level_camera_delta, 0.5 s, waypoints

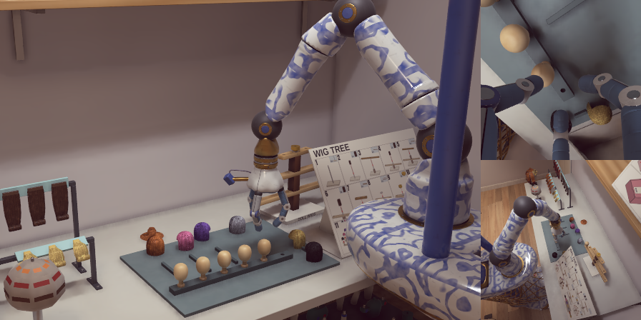R 67 630 1470, 0 100 1, 45 -1 89, 44, tips 0 -30 147, 26 15 147, -26 15 147. Base. Camera 747, 0 30 95, 100 -1 0

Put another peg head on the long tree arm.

R502510474499497499500t500500500i500500500m500500500 B500500500
